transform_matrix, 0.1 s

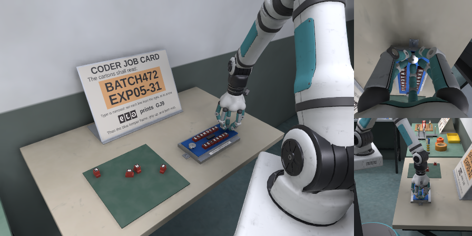R 308 -421 45, 0 0 -100, -29 96 0, 24, tips 0 -20 147, 19 -6 146, 12 16 146, -12 17 147, -20 -6 147. Camera 174 427 604, 33 -77 -55, -90 -43 6
matrix: -0.956 -0.294 0.002 0.308 -0.294 0.956 0.002 -0.421 -0.003 0.002 -1.000 0.045; gripper: 0.024; thumb: 0.000 -0.020 0.147; index: 0.019 -0.006 0.146; middle: 0.012 0.016 0.146; ring: -0.012 0.017 0.147; little: -0.020 -0.006 0.147

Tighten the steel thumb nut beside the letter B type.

matrix: -0.956 -0.294 0.002 0.308 -0.294 0.956 0.003 -0.420 -0.003 0.002 -1.000 0.045; gripper: 0.015; thumb: 0.000 -0.012 0.143; index: 0.011 -0.004 0.142; middle: 0.007 0.009 0.142; ring: -0.007 0.009 0.143; little: -0.011 -0.004 0.142
